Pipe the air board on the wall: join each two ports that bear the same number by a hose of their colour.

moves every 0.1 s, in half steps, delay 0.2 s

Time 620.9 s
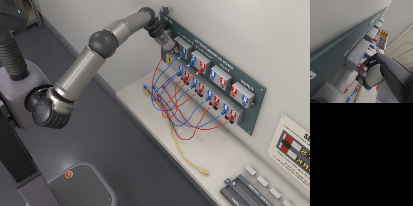C551 R510746527523591534559514421000t513535589i515552593m505538553r491537547e450684468

R503494520477498476500t507522479i509469472
R505494519485496484500
R505492517
hold
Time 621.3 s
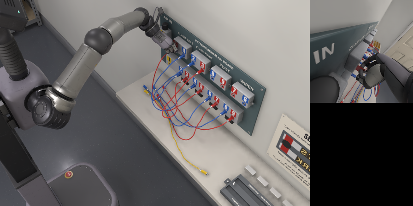C551 R510747527535591521560496420000t512536589i514553593m505538553r491537547e447686473

hold
R502494510500498498500
R501496504t505517486i506473481
R498498502t502507496i502489496
R496498503t500499500i500501500
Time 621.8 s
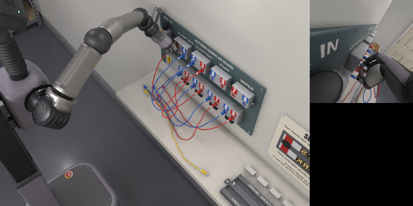C551 R510747527536591519560493420000t512536589i514553593m505538553r491537547e446686475

R496498503t500498500i500503500
Rt500500499i500501500
R494494501t500499500i500500499
R489488494t500492500i499504499m500500501r500500501
